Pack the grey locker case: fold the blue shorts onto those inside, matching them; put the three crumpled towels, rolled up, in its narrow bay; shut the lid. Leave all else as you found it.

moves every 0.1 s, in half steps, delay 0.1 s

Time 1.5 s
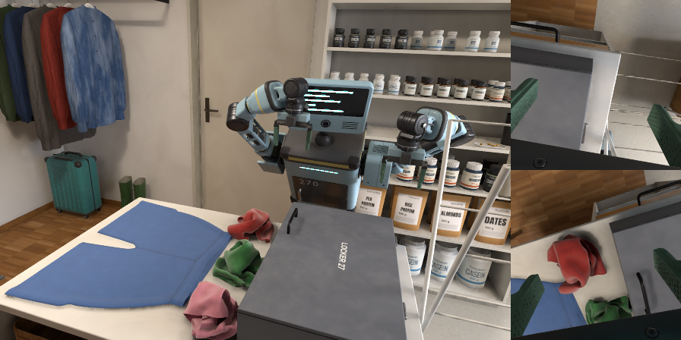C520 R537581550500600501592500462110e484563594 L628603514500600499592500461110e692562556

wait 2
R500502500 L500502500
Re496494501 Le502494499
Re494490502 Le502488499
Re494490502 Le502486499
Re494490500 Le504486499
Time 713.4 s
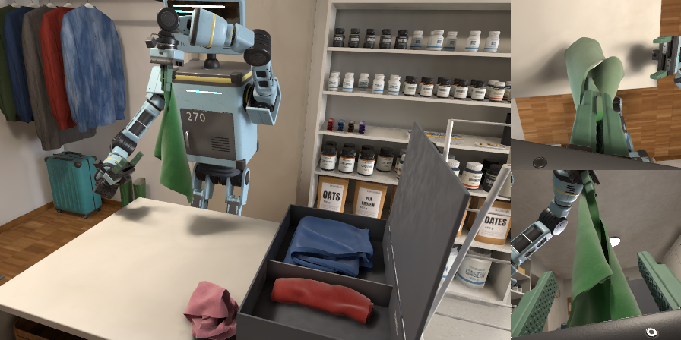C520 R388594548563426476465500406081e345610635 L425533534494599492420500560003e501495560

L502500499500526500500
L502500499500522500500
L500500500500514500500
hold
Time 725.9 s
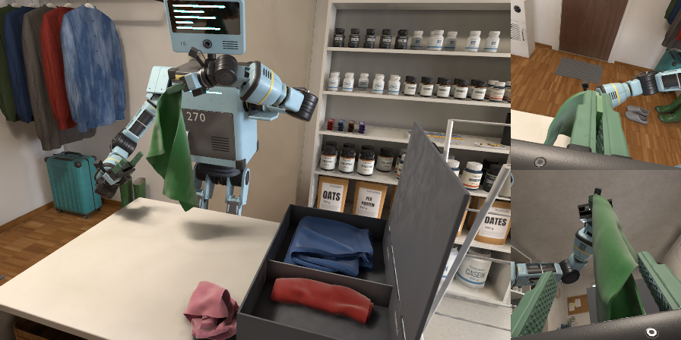C520 R388594548563426476465500406081e345610635 L428533533412537529532500595003e541541546

hold
hold
hold
hold
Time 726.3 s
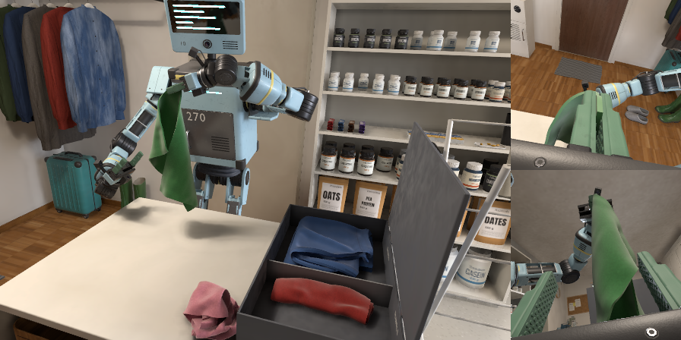C520 R388594548563426476465500406081e345610635 L428533533412537529532500595003e541541546

hold
hold
hold
hold
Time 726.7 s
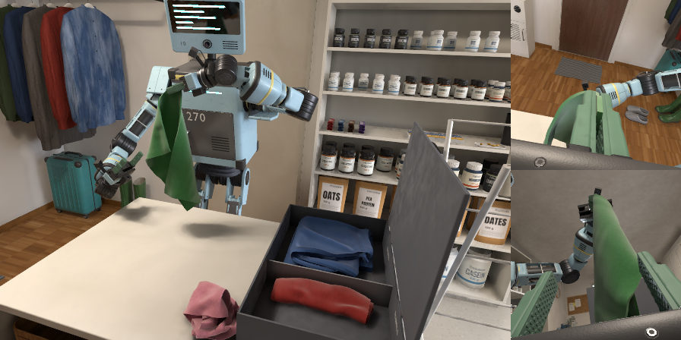C520 R388594548563426476465500406081e345610635 L428533533412537529532500595003e541541546

hold
hold
hold
hold
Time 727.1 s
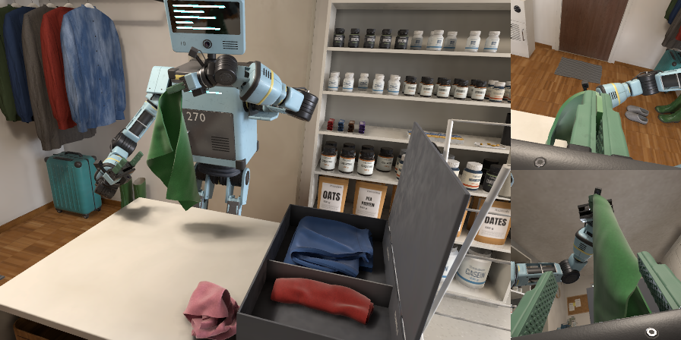C520 R388594548563426476465500406081e345610635 L428533533412537529532500595003e541541546

hold
hold
hold
hold
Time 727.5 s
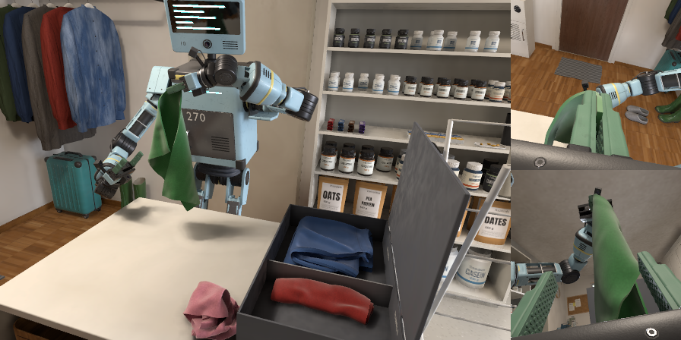C520 R388594548563426476465500406081e345610635 L428533533412537529532500595003e541541546

hold
hold
hold
hold
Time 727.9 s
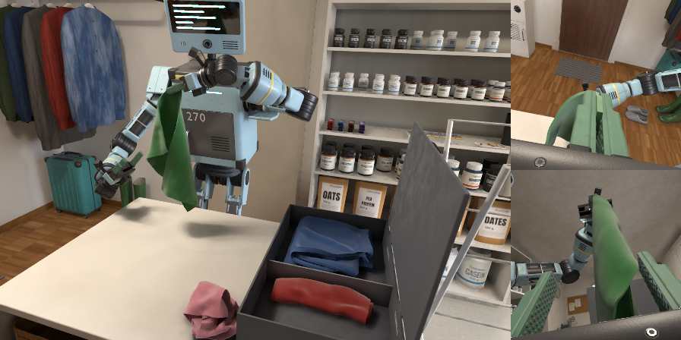C520 R388594548563426476465500406081e345610635 L428533533412537529532500595003e541541546

hold
hold
hold
hold
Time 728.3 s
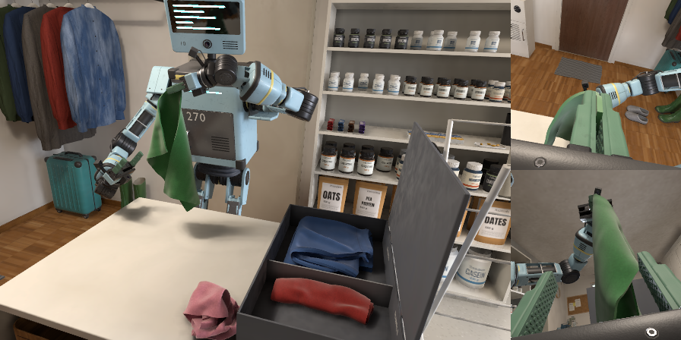C520 R388594548563426476465500406081e345610635 L428533533412537529532500595003e541541546

hold
hold
hold
hold
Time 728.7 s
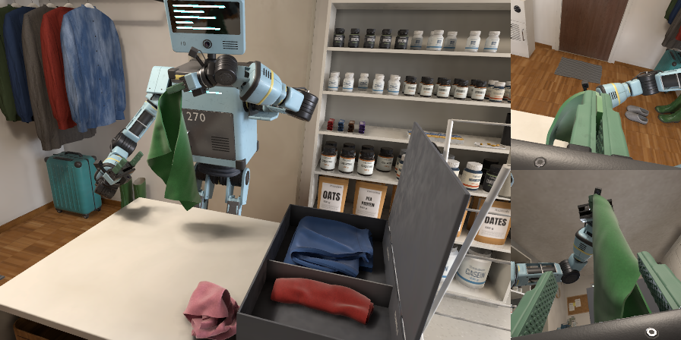C520 R388594548563426476465500406081e345610635 L428533533412537529532500595003e541541546

hold
hold
hold
hold
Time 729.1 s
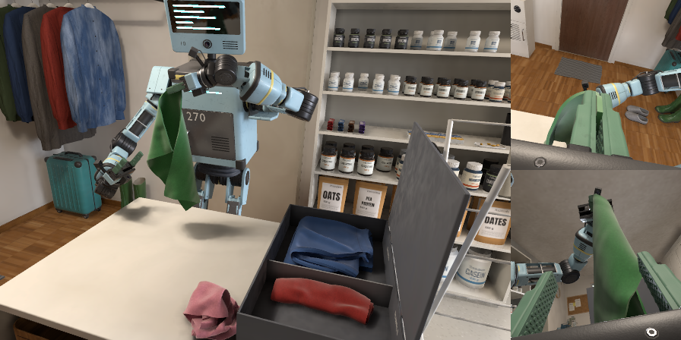C520 R388594548563426476465500406081e345610635 L428533533412537529532500595003e541541546

hold
hold
hold
hold
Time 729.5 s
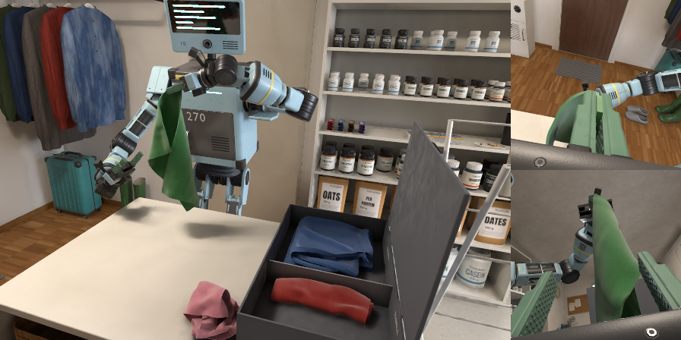C520 R388594548563426476465500406081e345610635 L428533533412537529532500595003e541541546

hold
hold
hold
hold
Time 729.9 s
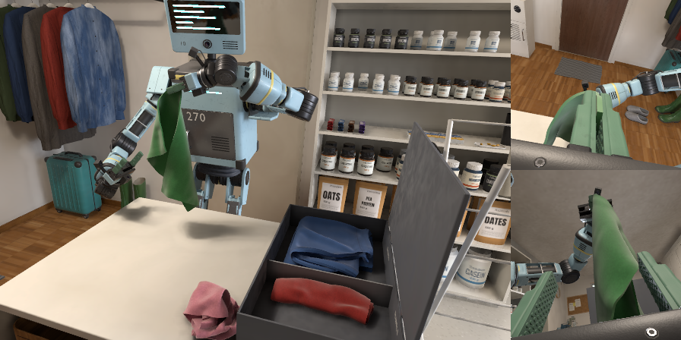C520 R388594548563426476465500406081e345610635 L428533533412537529532500595003e541541546

hold
hold
hold
hold
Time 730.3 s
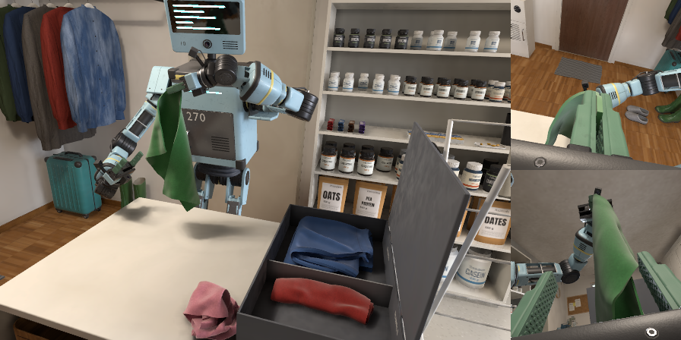C520 R388594548563426476465500406081e345610635 L428533533412537529532500595003e541541546

hold
hold
hold
hold
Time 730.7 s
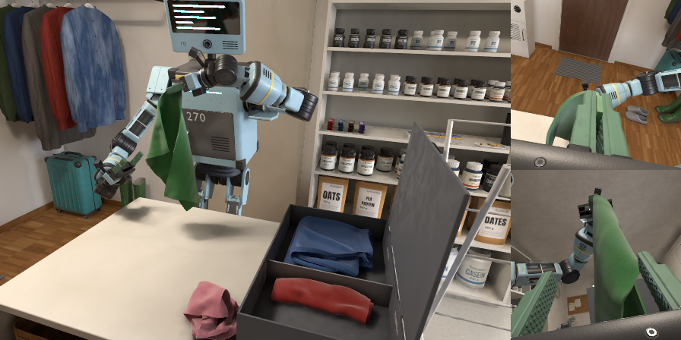C520 R388594548563426476465500406081e345610635 L428533533412537529532500595003e541541546

hold
hold
hold
hold
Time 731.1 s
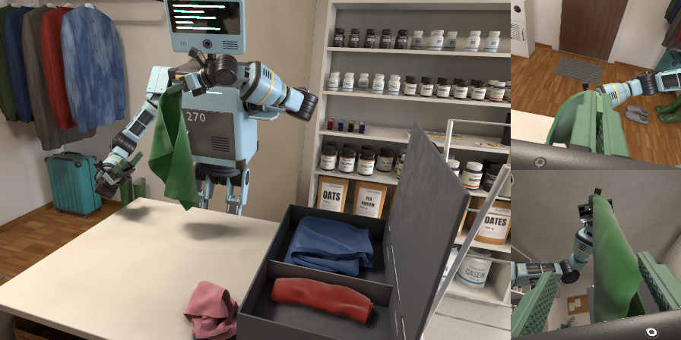C520 R388594548563426476465500406081e345610635 L428533533412537529532500595003e541541546

hold
hold
hold
hold
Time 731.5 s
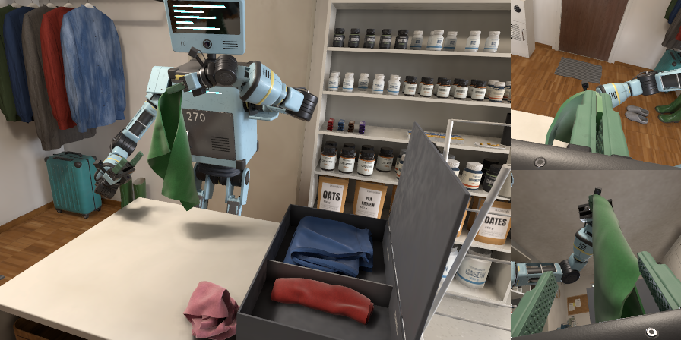C520 R388594548563426476465500406081e345610635 L428533533412537529532500595003e541541546

hold
hold
hold
hold
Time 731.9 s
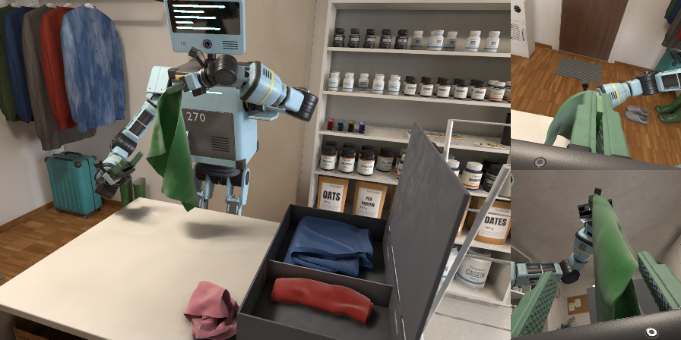C520 R388594548563426476465500406081e345610635 L428533533412537529532500595003e541541546

hold
hold
hold
hold
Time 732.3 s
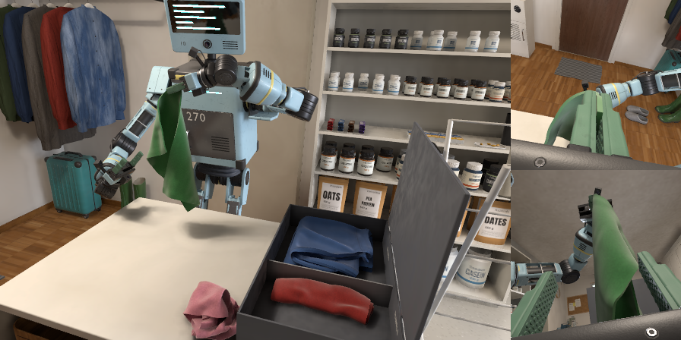C520 R388594548563426476465500406081e345610635 L428533533412537529532500595003e541541546

hold
hold
hold
hold
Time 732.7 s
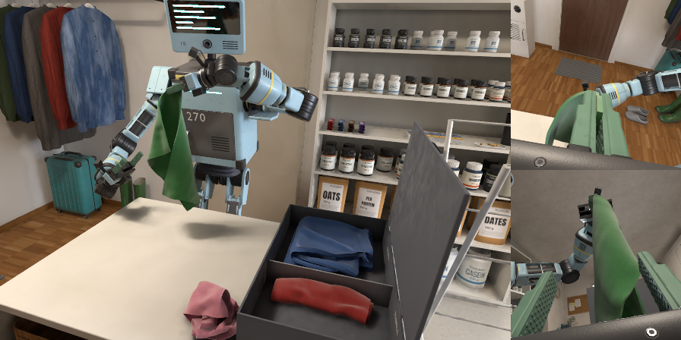C520 R388594548563426476465500406081e345610635 L428533533412537529532500595003e541541546

hold
hold
hold
hold
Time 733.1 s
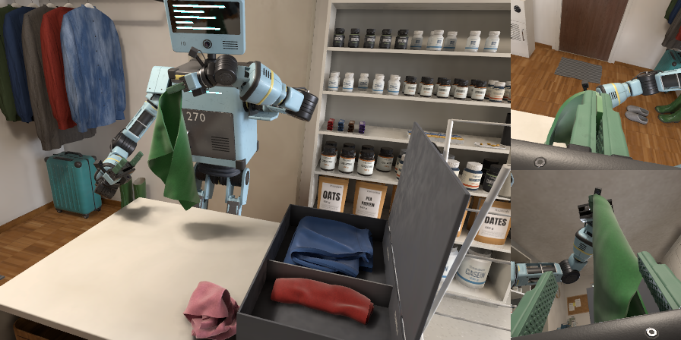C520 R388594548563426476465500406081e345610635 L428533533412537529532500595003e541541546

hold
hold
hold
hold
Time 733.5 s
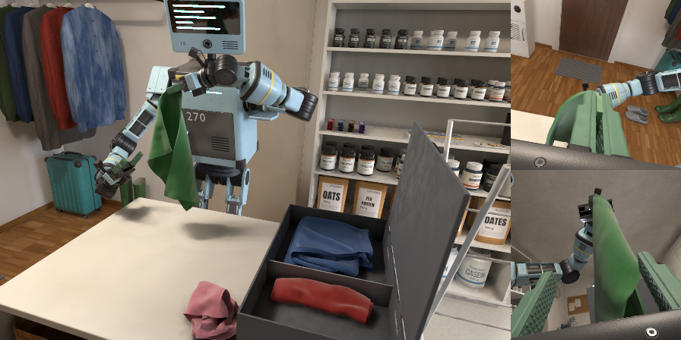C520 R388594548563426476465500406081e345610635 L428533533412537529532500595003e541541546

hold
hold
hold
hold
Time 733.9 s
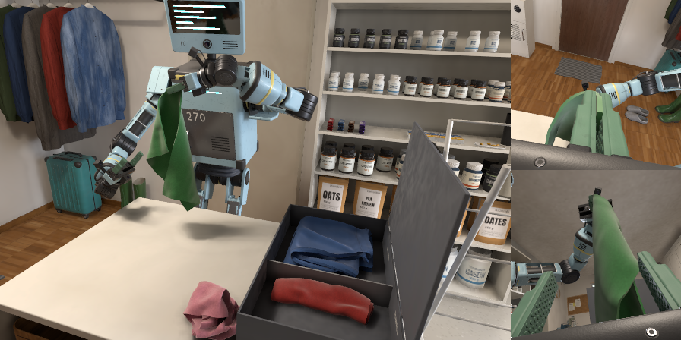C520 R388594548563426476465500406081e345610635 L428533533412537529532500595003e541541546

hold
R500500500506496498500e493496498 L501500504496510495500
R501500502509490495497e491494499 L501500508492520490500
R501500504511488494500 L499498509491522490500
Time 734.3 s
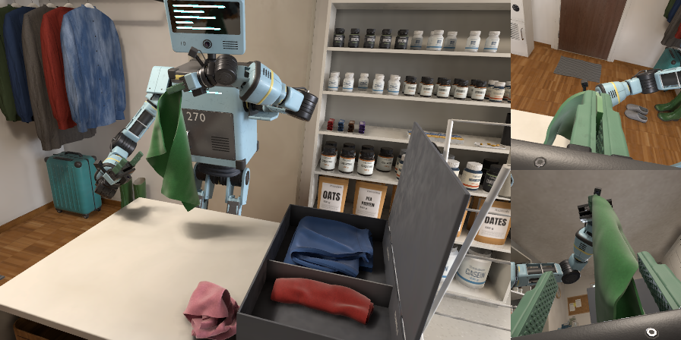C520 R388594548563426476466502406081e345610635 L428533533413538531534500594003e540541546

R503500503511488496500 L501500508491522490500
R503500503511486496500 L502500508491522490500
R503500503511486494500 L502498508490524489500
R503500501511486494500 L501500508490524489500
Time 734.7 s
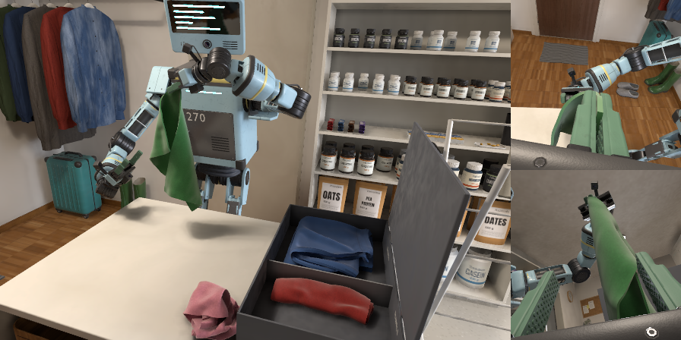C520 R388594549563426476476511404078e343609635 L428533535423547542549504587003e533538544

R505500503511486496497 L501502510490524489500
R505500503511486496500 L503500510490526489500
R505500503513486496500 L503500510489528487500
R505500503513484496500 L503500510489528487500
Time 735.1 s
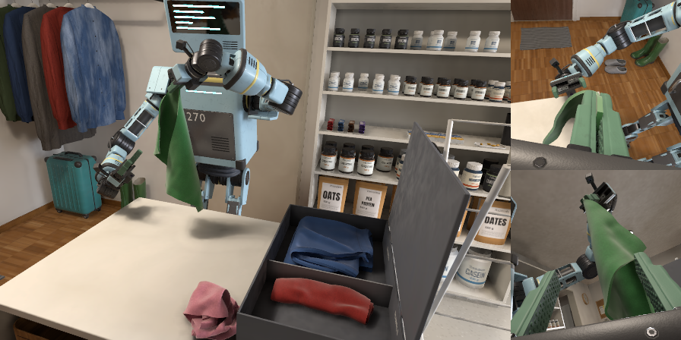C520 R389594549563426476487520403075e343609635 L429533537436557552565505576003e525534542

R503500503513484494497 L503500510487528487500
R505500503515484493500 L505502509487528487500
R508500504515484495500 L505502509487530485500
R506500504515482495500 L505502509487530485500
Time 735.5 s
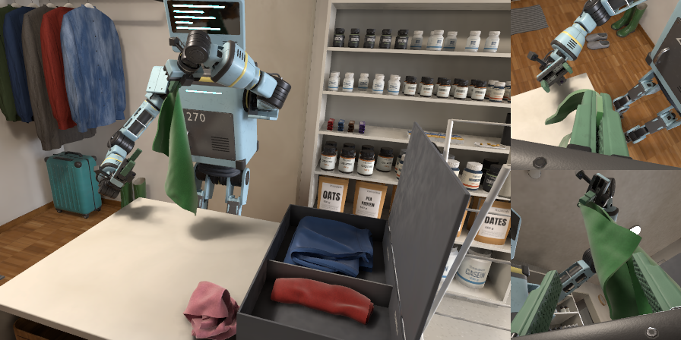C520 R390594550562425476500530405072e343608635 L430533539453567558580503560003e515530542

R503500503515482493497 L505500509487530487500
R505500503515484493500 L504500507489532493500e459474509
R509500503513484494500 L504500507489534497500e466472511
R508500504513484494500 L504500507487534500500e471470514
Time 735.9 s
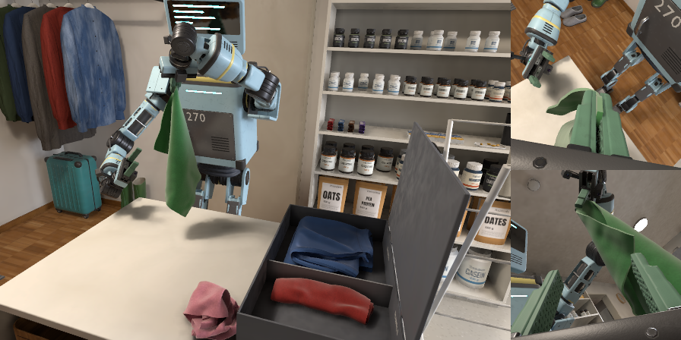C520 R392594551562425476514540410069e342608635 L431533540473575560592501540003e505524544

R507500502515484493500 L504500507487534500500e477464518
R507500502515484493500 L502500508487534500500e480454523
R509502503513484494496 L502502508487532500500e483448525
R509500503513484494500 L504500507487532500500e485446530
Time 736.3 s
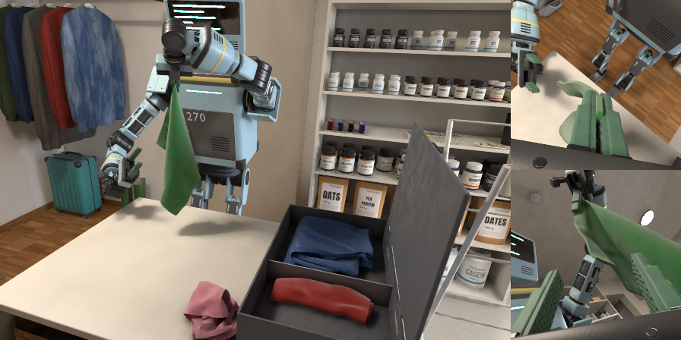C520 R393594551561425476527548417069e342608635 L432533542489580558599503515003e499516548

R508502504513486496500 L504500505488530502500e480448530
R507500502513486496500 L504498505488530502500e481452532
R509502501513486494500 L504500505489530499500e478460530
R509502501511486494500 L504500505489528499500e480464528
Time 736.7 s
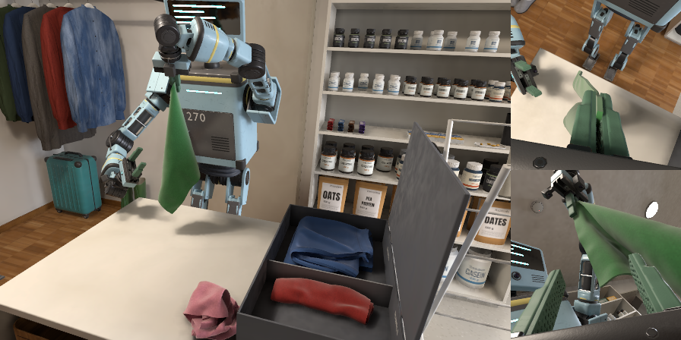C520 R395595552561424476538555426065e341607635 L433533543501585552600504491003e495505554

R507502502511486494497 L503502503490528501500e485472524
R507498502511488494500 L504498505490528501500e486476521
R509502503511488494500 L504500505491526499500e489484518
R509504503511488494500 L501502504491526499500
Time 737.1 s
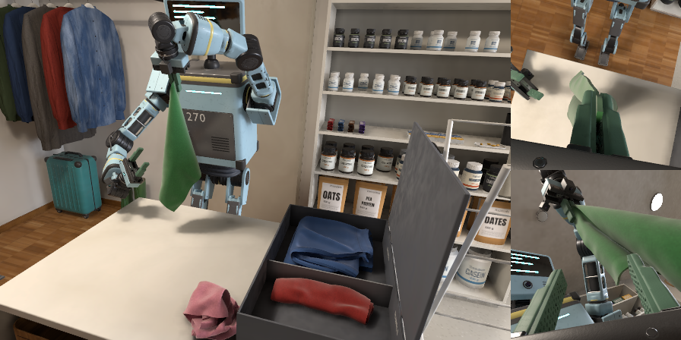C520 R397595552560424476548558435062e341607634 L433533544511589545595503470003e492499560

R507502502510488497500 L501500504492526501500e492488513
R506502500510488497500 L503500503492524501500
R506502500509490495500 L503500503492522501500
R505504503505494496500 L501502502496514499500
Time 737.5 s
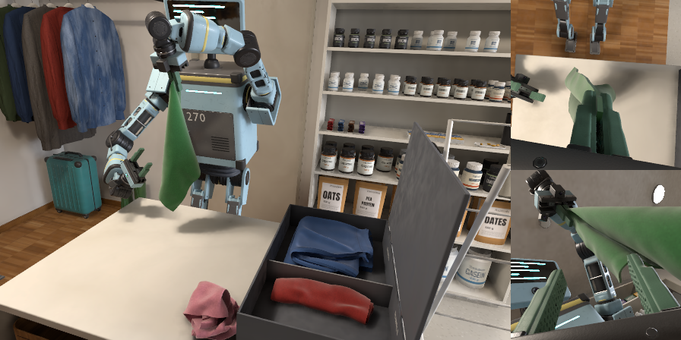C520 R399595552559423476556561444062e342607634 L434533545519591536588500453003e490496563

R503500501502498499500
hold
hold
hold
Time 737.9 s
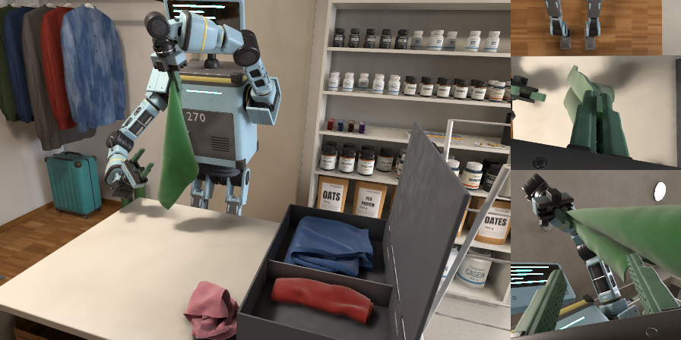C520 R399595553559423475559562448062e342607634 L434533545521592533585499447003e490496563

hold
hold
hold
hold
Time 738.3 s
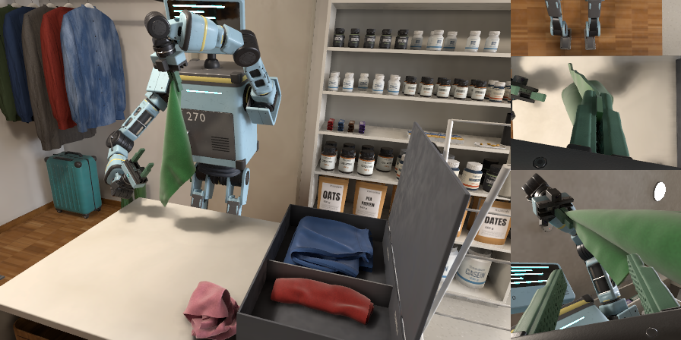C520 R399595553559423475558562447062e342607634 L434533545521592533585499447003e490496563

hold
hold
hold
hold
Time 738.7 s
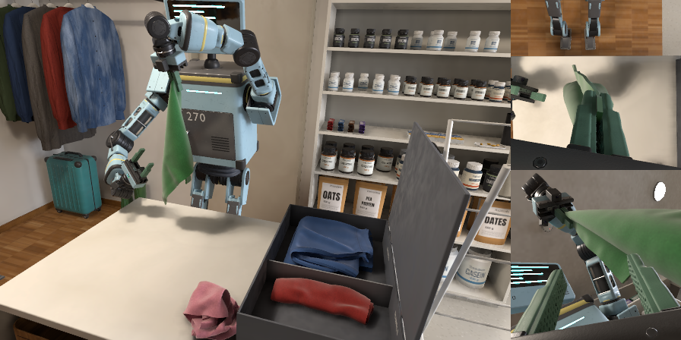C520 R399595553559423475558562447062e342607634 L434533545521592533585499448003e490496563

hold
hold
hold
hold
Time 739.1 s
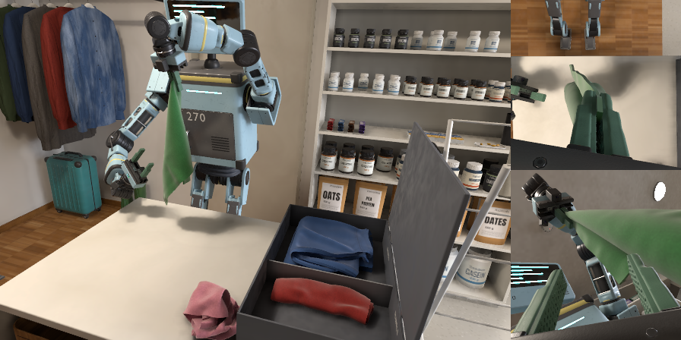C520 R399595553559423475558562447062e342607634 L434533545521592533585499448003e490496563

hold
hold
hold
hold
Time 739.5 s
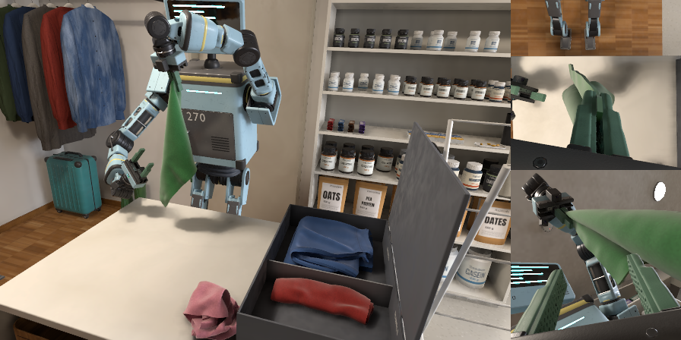C520 R399595553559423475558562447062e342607634 L434533545521592533585499448003e490496563

hold
hold
hold
hold
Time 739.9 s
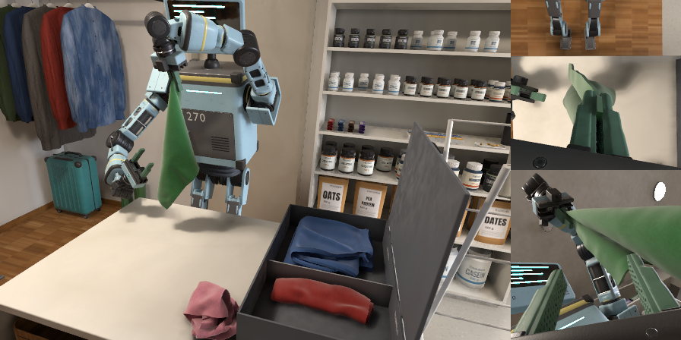C520 R399595553559423475558562447062e342607634 L434533545521592533585499448003e490496563

hold
hold
hold
hold
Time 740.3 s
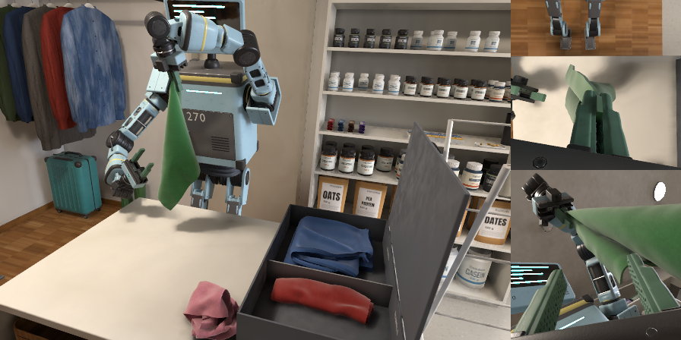C520 R399595553559423475558562447062e342607634 L434533545521592533585499448003e490496563

hold
hold
hold
hold
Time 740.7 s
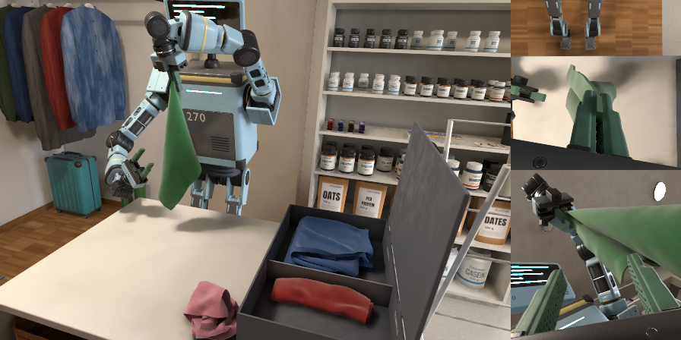C520 R399595553559423475558562447062e342607634 L434533545521592533585499448003e490496563

hold
hold
hold
hold
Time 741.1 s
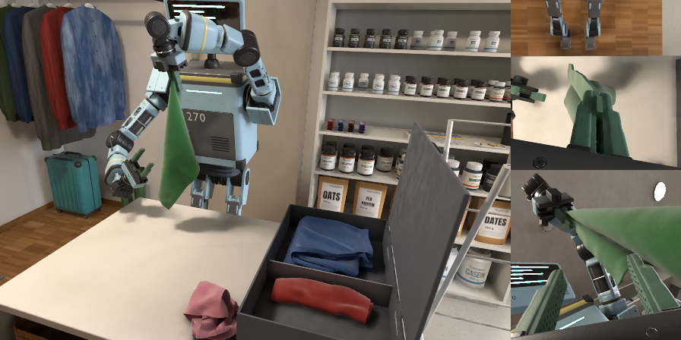C520 R399595553559423475558562447062e342607634 L434533545521592533585499448003e490496563

hold
hold
hold
hold
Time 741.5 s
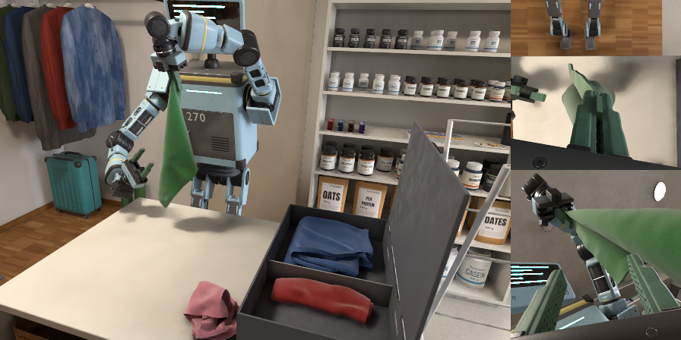C520 R399595553559423475558562447062e342607634 L434533545521592533585499448003e490496563

hold
hold
hold
hold
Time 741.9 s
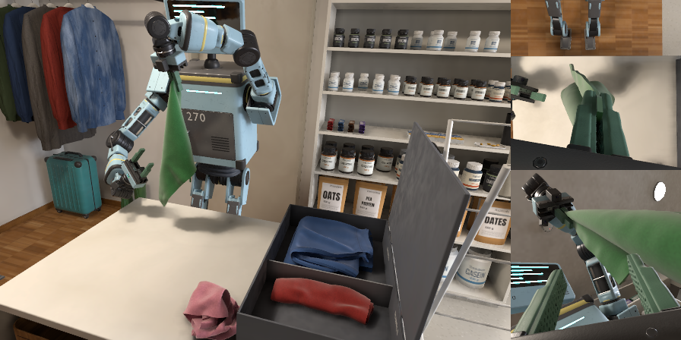C520 R399595553559423475558562447062e342607634 L434533545521592533585499448003e490496563

hold
hold
hold
hold
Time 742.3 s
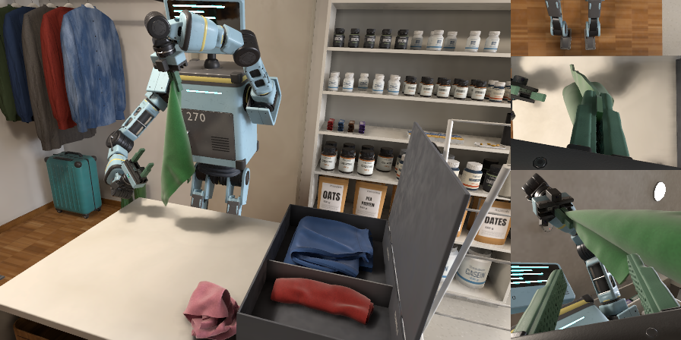C520 R399595553559423475558562447062e342607634 L434533545521592533585499448003e490496563

hold
hold
hold
hold
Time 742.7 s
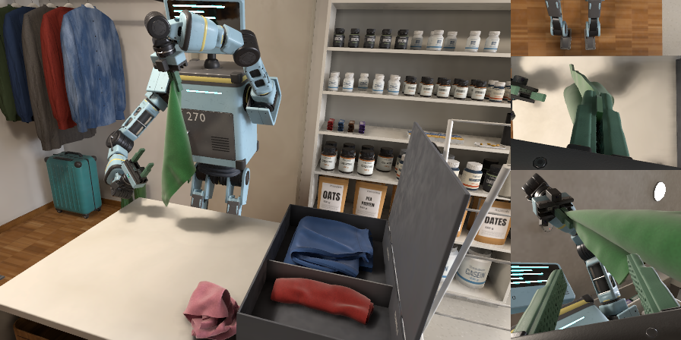C520 R399595553559423475558562447062e342607634 L434533545521592533585499448003e490496563

hold
hold
hold
hold
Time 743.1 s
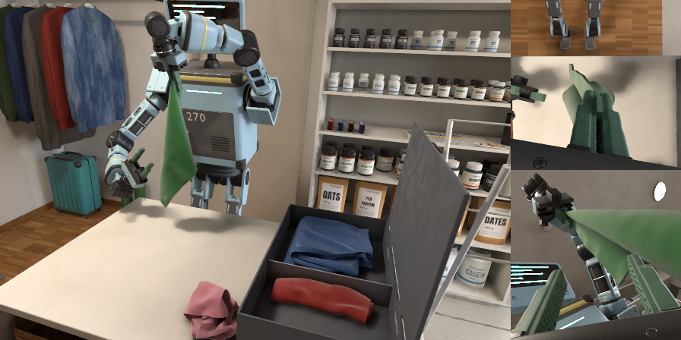C520 R399595553559423475558562447062e342607634 L434533545521592533585499448003e490496563

hold
hold
hold
hold
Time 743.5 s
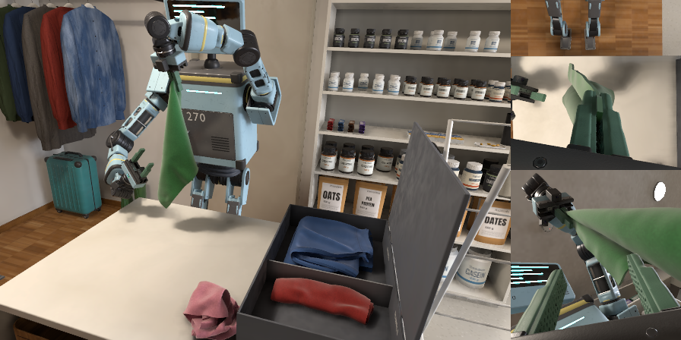C520 R399595553559423475558562447062e342607634 L434533545521592533585499448003e490496563

hold
hold
hold
hold
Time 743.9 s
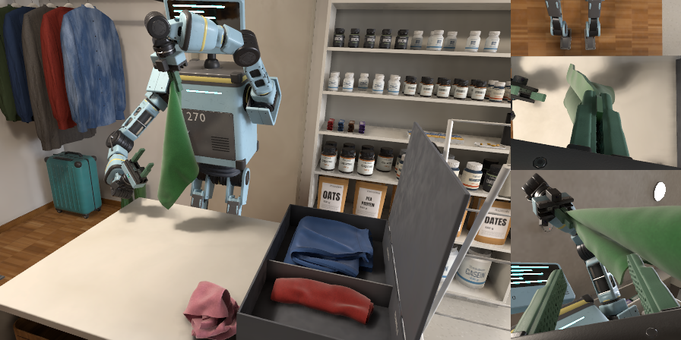C520 R399595553559423475558562447062e342607634 L434533545521592533585499448003e490496563

hold
hold
hold
hold
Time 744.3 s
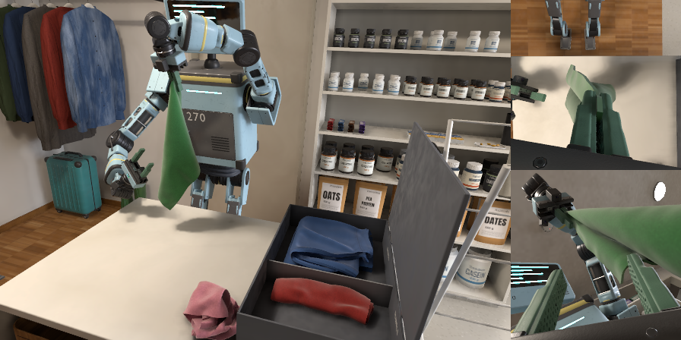C520 R399595553559423475558562447062e342607634 L434533545521592533585499448003e490496563

R501500496494506502497 L499500498500492500500
R501500491490514501500 L499500496500484500500
R503500491488518502500 L498500494501480502500
R503498491488518502497 L496500493501480502500
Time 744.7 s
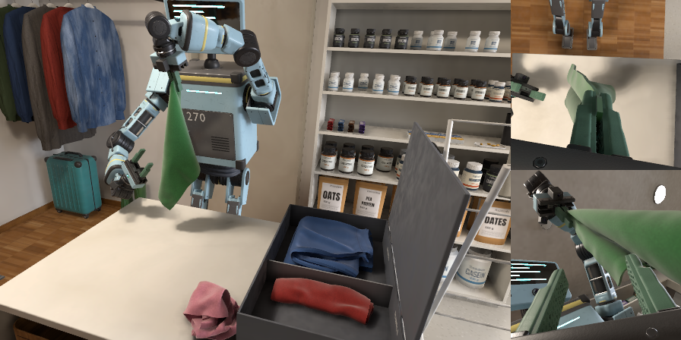C520 R399595552558423475555560442059e343608633 L434533545519592534588499453003e490496563

R503498491488518502500 L496498493500478500500
R503500491488518502500 L496500493500476500500
R503500489486520502500e508504493 L496500493500476500500e508494504
R504498488486520502497e510504491 L496500493500474500500
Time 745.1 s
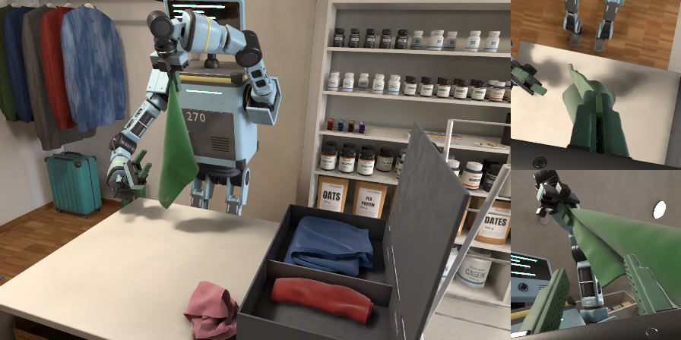C520 R400595550556421474545555430056e346610633 L433533543513592537595500468003e492496562

R503498491486520502500e515506493 L496498493500474500500
R503498489484522503500 L496498493500474500500
R504500488484524503500 L495500491500472500500
R504500488484524503496 L495500491501472502500
